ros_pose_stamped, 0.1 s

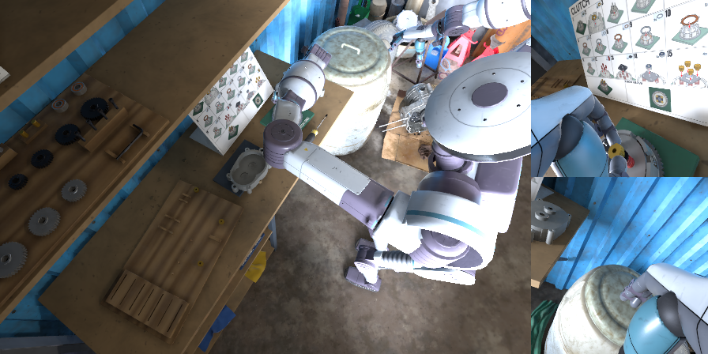R 299 -653 151, 0 0 -100, 94 -35 0, 119, tips 21 -14 152, 30 130 154, 6 130 155. L 688 -252 89, 0 0 -100, -65 -76 0, 5, tips 24 -38 133, 27 -73 135, 9 -55 79. Base. Camera 324 556 1185, 23 -37 -90, -89 -44 -5
right_pose: {position: {x: 0.2992, y: -0.6535, z: 0.1514}, orientation: {x: 0.821, y: 0.570, z: -0.003, w: 0.000}}
right_gripper: {position: 0.1190}
right_thumb: {thumb_x: 0.0213, thumb_y: -0.0136, thumb_z: 0.1519}
right_index: {index_x: 0.0299, index_y: 0.1296, index_z: 0.1536}
right_middle: {middle_x: 0.0058, middle_y: 0.1303, middle_z: 0.1545}
left_pose: {position: {x: 0.6884, y: -0.2519, z: 0.0890}, orientation: {x: -0.938, y: 0.346, z: -0.001, w: 0.001}}
left_gripper: {position: 0.0053}
left_thumb: {thumb_x: 0.0241, thumb_y: -0.0385, thumb_z: 0.1329}
left_index: {index_x: 0.0269, index_y: -0.0731, index_z: 0.1348}
left_middle: {middle_x: 0.0090, middle_y: -0.0554, middle_z: 0.0793}
base: {forward: 0.0000, left: 0.0000, turn_left: 0.000}

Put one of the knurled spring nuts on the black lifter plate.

right_thumb: {thumb_x: 0.0212, thumb_y: -0.0135, thumb_z: 0.1519}
left_pose: {position: {x: 0.6885, y: -0.2519, z: 0.0884}, orientation: {x: -0.938, y: 0.346, z: -0.001, w: 0.001}}
left_gripper: {position: 0.0078}
left_thumb: {thumb_x: 0.0240, thumb_y: -0.0363, thumb_z: 0.1334}
left_index: {index_x: 0.0268, index_y: -0.0748, index_z: 0.1353}
left_middle: {middle_x: 0.0090, middle_y: -0.0549, middle_z: 0.0800}
base: {forward: 0.0000, left: -0.0002, turn_left: 0.000}
